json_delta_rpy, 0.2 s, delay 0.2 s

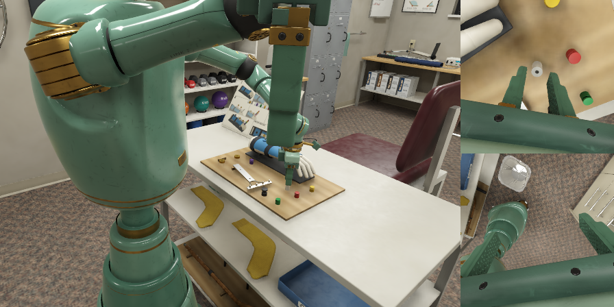R 397 -437 535, 0 0 -100, 0 -100 0, 110. L 438 305 52, 0 1 -100, 7 -100 -1, 30. Base. Camera 397 -725 620, -15 89 -42, 98 18 3

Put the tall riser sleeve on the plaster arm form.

{"left": {"position": {"x": 0.3, "y": 0.0, "z": -8.8}}}
